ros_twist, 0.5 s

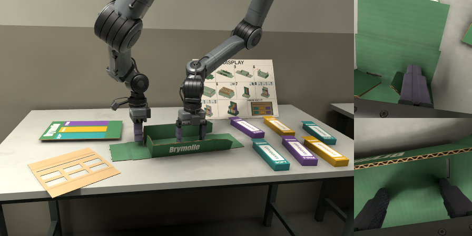R 201 28 15, 0 0 -100, -52 -86 0, 84. L 331 181 33, -8 5 -100, 84 -54 -9, 0. Base. Camera -410 855 481, 60 -72 -34, -76 -65 3

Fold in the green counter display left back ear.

right_twist: {linear: {x: 0.000, y: 0.000, z: 0.000}, angular: {x: 0.00, y: 0.00, z: 0.00}}
right_gripper: {position: 0.084}
left_twist: {linear: {x: -0.054, y: -0.096, z: -0.014}, angular: {x: -0.08, y: -0.12, z: 0.00}}
left_gripper: {position: 0.000}
cmd_vel: {linear: {x: 0.000, y: 0.000}, angular: {z: 0.000}}
